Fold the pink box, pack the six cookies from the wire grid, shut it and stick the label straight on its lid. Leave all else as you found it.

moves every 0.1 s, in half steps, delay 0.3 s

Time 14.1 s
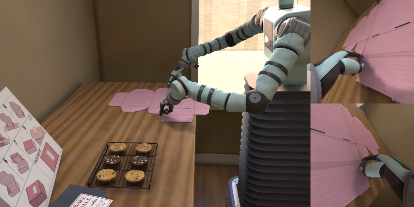C522 R525649683493600499411494454000t528566579i524593601m504533553e614592725 L509649568496600502566504425000t527434579i524408602m504466554e589612515

R508476501
R490468517495490505500i499501500
R483464528491482509500 L502498498
R489476524493488507500
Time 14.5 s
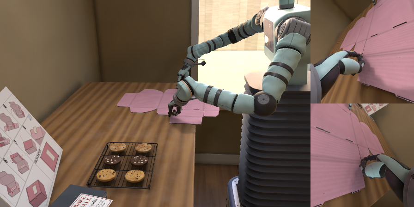C522 R537647680499600500419500442000t528566579i525591603m504533553e618588729 L518649563500600500559501419000t527434579i524407602m504466554e594611509

hold
R502496500
hold
L502500498i500504502
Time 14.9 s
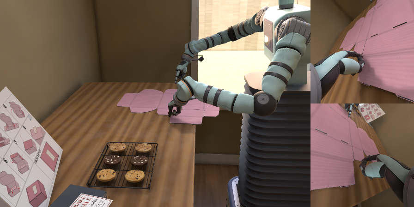C522 R534642684495600495424493435000t528566579i524592602m504533553e618585730 L518649563500600500558500419000t527434579i524408602m504466554e594611509

hold
hold
R500498498 Li500503501
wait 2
R502498500
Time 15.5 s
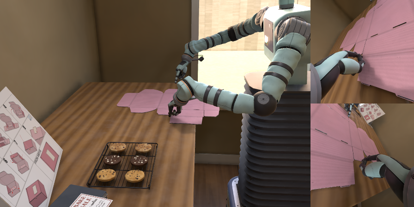C522 R534642684495600495424493435000t528566579i524592602m504533553e618585730 L518649563500600500558500419000t527434579i524408602m504466554e594611509

hold
Ri496513494
Ri497517491
hold
Ri500509493
Ri501507494
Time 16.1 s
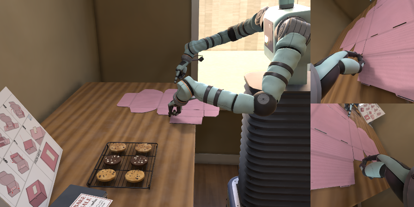C522 R534642684495600495424493435000t528566579i523595601m504533553e618585730 L518649563500600501558500419000t527434579i524408602m504466554e594611509

Ri501507494 Li500504501
Ri501507494
Ri501506493
Ri501506493
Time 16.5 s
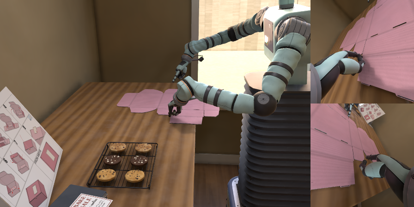C522 R534642684495600495424493435000t528566579i521611592m504533553e618585730 L518649563500600501558500419000t527434579i524408602m504466554e594611509

Ri500506493
Ri500506493
hold
Ri500502497
R489506509497492504500 L509486505498504500500
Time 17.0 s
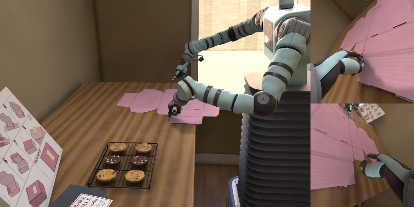C522 R534642684495600495424493435000t528566579i522618585m504533553e618585730 L518649563500600501558500419000t527434579i524408602m504466554e594611509

R463524529487480512500 L523460519498512500500
R445536541482474516500 L539454536500516500500i501500500
R439540542480472519500 L555476552500516500500i500497499
R438536524482476518500 L564494559500516498500
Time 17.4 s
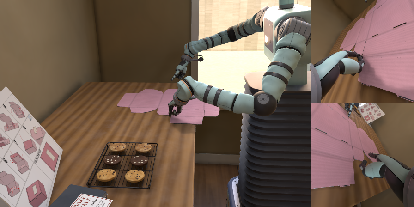C522 R533642684495600495425493435000t528566579i522620582m504533553e618586730 L518648563500600500558500419000t527434579i524408602m504466554e594611508

R437526500488484514500 L566498560500514498500e512518515
R454514488495492507500 L566498560502514500500e512522519
R481502490 L568500560502516500500e510520519
R498496496 L568498560500516498500e507518521
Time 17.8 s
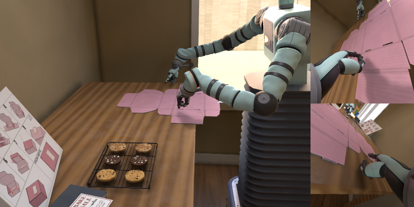C522 R519651692485596477443473423000t528566579i522619583m504533553e607597717 L529642573500600499547500412000t527434579i524409602m504466554e595611507

R502496500 L566498562500514498500
L566498562502514500500
L566498560502514500500
L555508552500512500500
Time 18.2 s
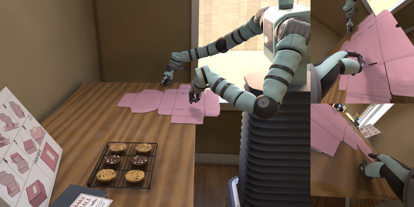C522 R513653691483595474446469422000t528566579i522619583m504533553e599597709 L544643587500600499537499407000t527434579i524408602m504466554e598615512

L539522536500508500500
L523526519502506498500
L509520507
L502516500500500500500
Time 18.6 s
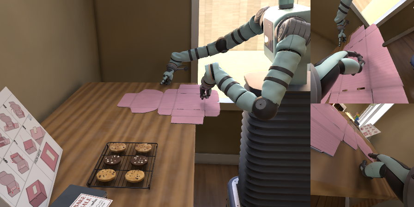C522 R513653691483595474446469422000t528566579i522619583m504533553e598597709 L556643598500600500529500404000t527434579i524408602m504466554e599619517

L500516498
L498514498
L498514500e509506509
R498496484 L500510500
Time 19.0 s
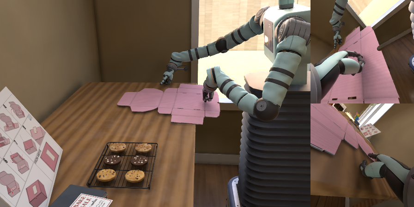C522 R513653691483595474446469422000t528566579i522619583m504533553e598597709 L560649602500600500526500403000t527434579i524408602m504466554e601621519

R493496461
R489496443
R486496437
R486496437 L500500498
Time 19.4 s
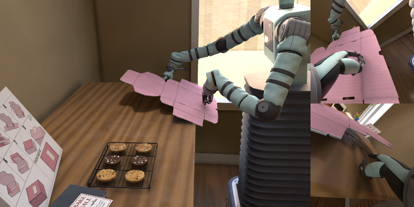C522 R512653690483595474446469422000t528566579i522619583m504533553e598597709 L559652603500600500526500403000t527434579i525408602m504466554e603622520

R486496437
R490496453 L502494500498500502500
R495496476 L504484500499498508500
L506472499500496514500
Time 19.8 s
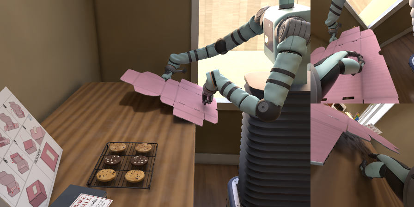C522 R509653678483595474446469422000t528566579i522619583m504533553e597599705 L559652603500600500526500403000t527434579i524407602m504466554e603622520

L508460499499494522500i498500501
Ri501506493 L499454494498494531500i499500500
L480458482497492541500
Ri502505492 L460472471498490547500
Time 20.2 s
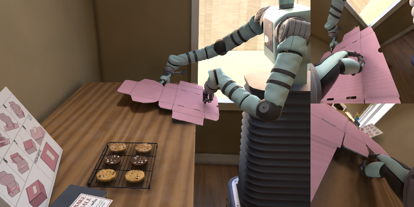C522 R507654671483595475446469422000t528566579i522619584m504533553e595599703 L559649602494600500527501404000t527434579i525408602m504466554e604622520

Ri501502497 L447486462498490549500
Ri500499500 L443498461498490547500
L447506464497492545500
Ri499500500 L462514472498494532500
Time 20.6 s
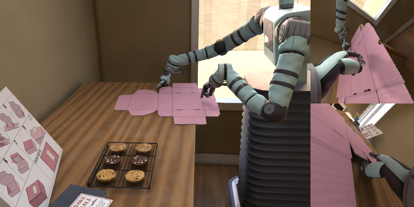C522 R507654671483595474446469422000t528566580i523623579m504533553e595599703 L554641599467594497532508405000t527434579i524408602m504466554e609623517

Ri500501499 L482524486498496516500
R504496500 L493528495
R506496499i500500499 L500530498
R506496499i500499500 L502530500
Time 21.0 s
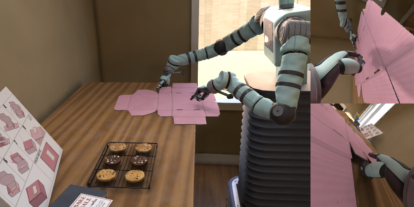C522 R507654671483595474446469422000t528566580i523621582m504533553e595599703 L543642592442581493533516407000t527434579i524408602m504466554e615623513

R506496499i500499501 L502530500
R506496499 L502526500i502501500
Li503502501
Li505503502
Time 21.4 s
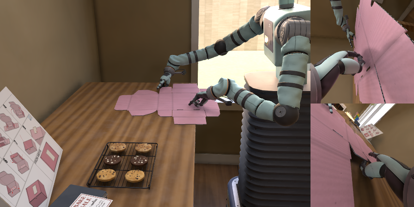C522 R508654671483595474446469422000t528566580i522621581m504533553e596599703 L541648591439579492534517407000t527434579i523408602m504466554e617624514

Lt501501502i506503502
Li507505502
L498512500t501502503i508506503
Li508507503
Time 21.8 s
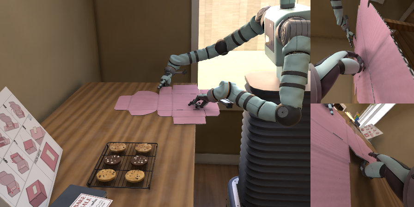C522 R509653670483595475446469422000t528565580i522620582m504533553e596600703 L542650591438578494534520408000t527433578i518403600m504466554e618624513

R498496502 Lt502502503i509508503
Li510508503
Lt502503502
Li510509503
Li511509503
R500496504
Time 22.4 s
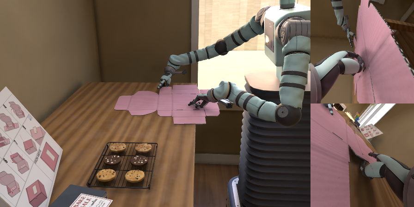C522 R508653671483595475446469422000t528565580i522620582m504533553e596599703 L541650591438578495534521408000t527434579i519404601m504466554e619624513

R505494526 Li511510502
R510490549502500500500 Li512510502
R521486558509496495500 Lt501502503i512511502
R531484553519494488500 Li512512503
R536482546530490482500e508458545 Lt500502503
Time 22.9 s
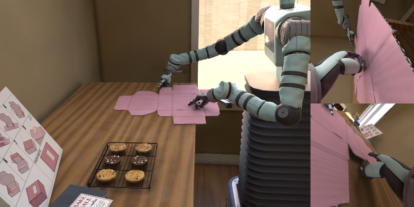C522 R509653674483595475446469422000t528565580i522620582m504533553e596599704 L541650591438578495534521408000t528434579i520405601m504466554e619624513

R541480539537488477500 Lt500502502i512512503
R540484531535490477500 Li513513503
R535492526530490480500
R530508516519494488500
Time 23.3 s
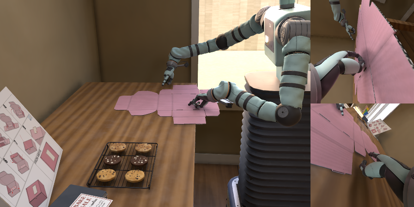C522 R516649686493599491449489415000t528566580i522620582m504533553e599594713 L541650591438578495534521408000t528435580i521405600m504466554e619624514

R525522507507498495500 Lt499501501i513514503
R527516503 Li514514503
R529504504
R531500504 Li514515503
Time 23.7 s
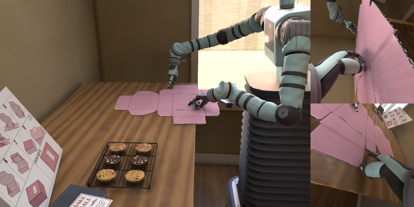C522 R523649691504600509453510412000t528566580i522620582m504533553e600587718 L541650591438578495534522409000t528435580i522405600m504466554e619624514

R532500502i501498502 Lt500499499
R533500504i503497502 Li514516504
R527496505i505497502
R499482508496500500500i507497503 Li512517504
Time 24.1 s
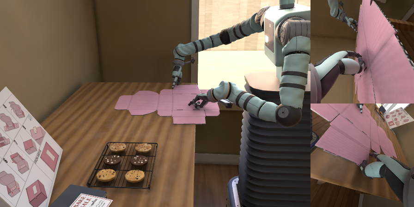C522 R530652692504599510453511412000t528566580i521622580m504533553e605588722 L541650591437578495534522409000t527436581i523405600m504466554e619624514

R469470510492500503500i509498503 Li511518504
R449486508477504513500i503500501
R436508508464510521500i497501499
R432520506459512525500i495502498 Li510518504
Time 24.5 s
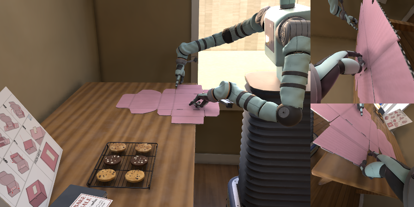C522 R533649693504600507452508413000t528566580i525619583m504533553e609587725 L541650591437578496534523409000t527435580i525405601m504466554e619624513

R436522502459512525500 Li510519504
R462514499476508517500i498501499
R486506498493504507500 Li509519504
hold
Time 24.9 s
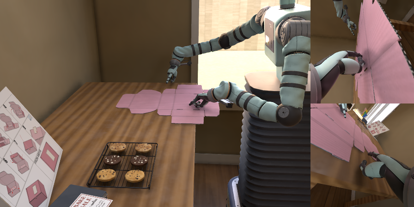C522 R519651694489598481448478418000t528566580i524620582m504533553e604593717 L541649591437578496534523409000t527435580i525405601m504466554e619624513

Li509520504
Li508520504
R500498500
R487500492 L498502498488502483500i508520504
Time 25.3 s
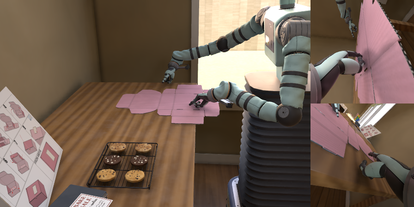C522 R515652694483595474447469421000t528566580i523620581m504533553e600596711 L541649591437578497534523409000t527435580i525406601m504466554e619624513

R461504475500496500500 L498468500491506463500i508521504
R458504471500494500500 L515454508494510448500i506520503
R479498480 L541464523495510446500i500506501
L565480534500510448500i494488498
L574490543502510447500i493489499
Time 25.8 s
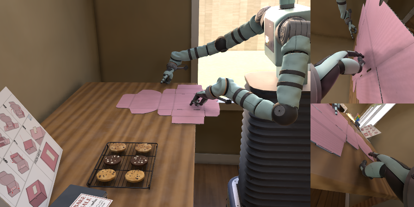C522 R511653692483595474448469420000t528566580i523621581m504533553e594595706 L541647592447585497535518408000t527435580i531417604m504466554e613622512

L563504538500508454500i494488498
L543520525502506466500i496492498
L522526513502504480500i498494498
L509524505
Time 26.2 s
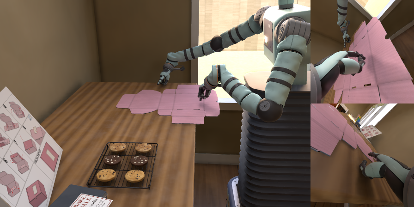C522 R508653689484595474449469420000t528566580i523621581m504533553e590594702 L554643599483599499532505405000t527435580i528416604m504466554e601619515

L502518500
L502514498e511508507
L500514500
L498514500
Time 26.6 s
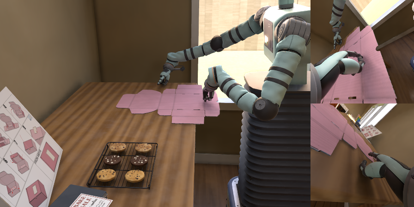C522 R508653689484595474449469420000t528566580i523621581m504533553e590594702 L560648602499600500530500404000t527435580i525409602m504466554e600620517

L500512500
hold
hold
Li499500500
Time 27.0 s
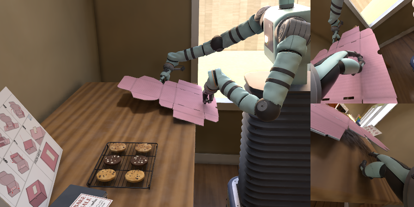C522 R508653689484595474449469420000t528566580i523621581m504533553e590593702 L560651602500600500530500404000t527435580i524408602m504466554e602621518

hold
hold
hold
R505496495
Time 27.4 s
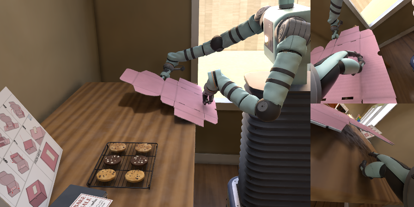C522 R508653689484595474449469420000t528566580i523621581m504533553e590593702 L560652602500600500530500404000t527435580i524408602m504466554e602621518

R507496495 Li500500501
hold
hold
Li499502500
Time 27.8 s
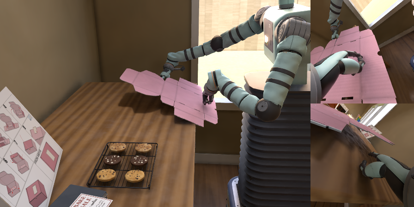C522 R508653689484595474449469420000t528566580i523621581m504533553e591594703 L560652602500600500529500404000t527435580i524407602m504466554e602621518

R501496496 Li499501500
R497496472496500502500 Li499502500
R493498446491500505500 Li499500500
R492498433489500507500 Li499500500
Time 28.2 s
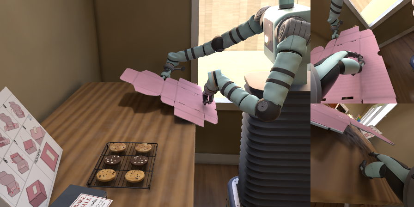C522 R509653689484595474449469420000t528566580i523621581m504533553e591594703 L560652602500600500529500404000t527435580i524407602m504466554e602621518

R491498429491500507500
R491498431491500507500
R492498435489500507500 Li499501500
R495496456 L500494500
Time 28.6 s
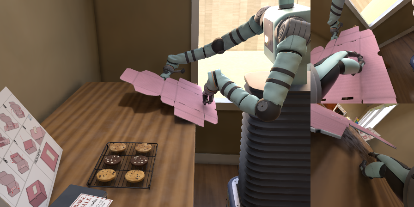C522 R507653679481593469450463421000t528566580i523621581m504533553e592597701 L560652603500600500529500404000t527435580i524407602m504466554e602621518

L502490500
L504480498499496506500
L501472494498494516500
L482466482496494533500
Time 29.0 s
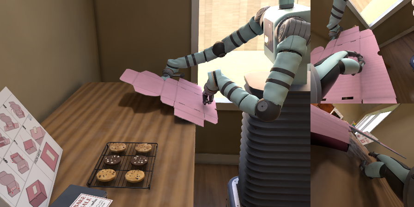C522 R505654667477590463452456424000t528566580i523621581m504533553e592601696 L560652602500600500529500404000t527435580i524407602m504466554e602621518

Ri499500500 L460464467495492545500i501500500
Ri499500499 L440472457496488551500
L430486454495488553500
L447506464495490553500
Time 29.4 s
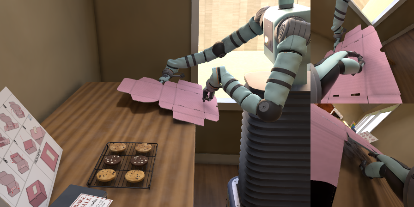C522 R504654666477590463452456424000t528566580i523620581m504533553e592601696 L558647601486599498532503405000t527435580i523408602m504466554e603621517

Ri500501499 L475522477496490549500
Ri501501499 L493528489496494533500
Ri501501500 L500528498
Ri501499502 L500530500
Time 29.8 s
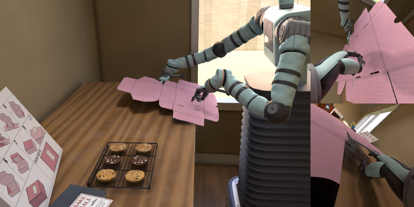C522 R504653666477590463452456424000t528566580i522620581m504533553e592601696 L544643592455589493537512408000t527435580i524408602m504466554e610621512

Ri502499502 L498532500
L496528500i502502501
Ri503501499
Ri503505493 Li506504502
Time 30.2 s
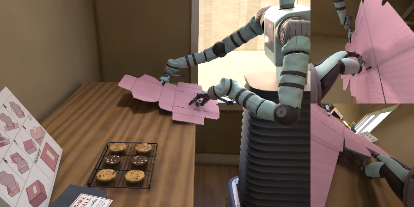C522 R505653666477590463452456424000t528566580i522621582m504533553e592601696 L542648590439578491537519409000t527435580i521406601m504466554e618624513

Ri502505493 Li508506503
R502492500i500505492
R502466500502486500500i499505492e485476510 L496514500i509507503
R502436500504470498500i498505492e466452504 L496516500i510508503
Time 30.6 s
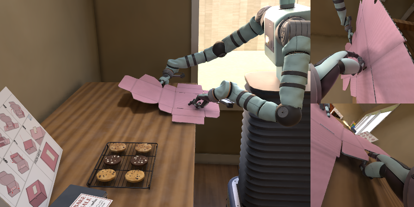C522 R505653666477590463452456424000t528566580i523619584m504533553e591601695 L542650590438578493536521409000t527435580i518403599m504466554e619624513

R506416499506464497500i499505492e467448508 L496518500i511509504
R511406495508464497500i500505492e476452517 Li511510504
R525404493514464496500i502505492e490458531 Li511511504
R541410491519464494500i505505492e501460538 Li510511504
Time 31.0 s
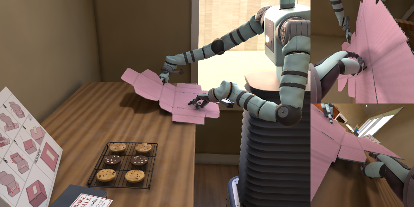C522 R505647666481591463460458418000t528566580i522621581m504533553e588596697 L542650590438578493536521409000t527435580i518402600m504466554e619624513

R559426489525470493500i507504492e514466551 Li510511504
R573442487530478494500i507504492e530470561 Lt501501501i510512504
R585466487532488494500i506502496e538474562
R589490487535498494500i503501498 Li511513504
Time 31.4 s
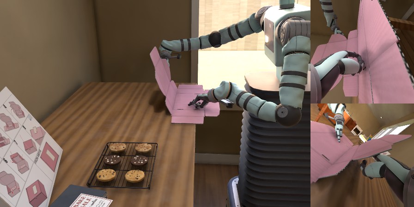C522 R511627664493595469483469407001t528566580i522625576m504533553e587586703 L542650591438578493537521409000t527434579i521403600m504466554e619624513

R581510486540502495500i499499502 Li511513503
R567526486543506493500i495495508 Li511514503
R553536485539508493500i492491512
R541540487533508494500i491489514 Li511516504
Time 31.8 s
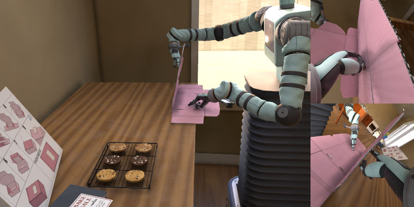C522 R528620662499600494490494401002t528566580i527628571m504533553e594580717 L541650591438578493537522410000t527434579i521404601m504466554e619624513

R533542488528508495500i494486514 Li511517504
R529540486522506495500i499486513 Li511518504
R517524492512504499500i506494506 Li511519504
Ri514498501 Li511519504
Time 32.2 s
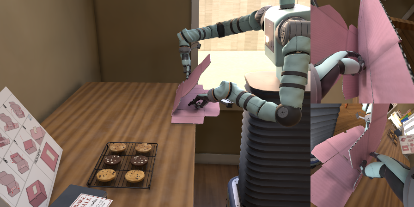C522 R541627660504597524485524404000t528566579i518621580m504533553e595577719 L541650591438578493537522410000t528434579i522404600m504466554e619624513

R502510502i515503495
Ri515505493 Li512519504
R504506498506496497500i516508489
Ri516508488 Li512519504
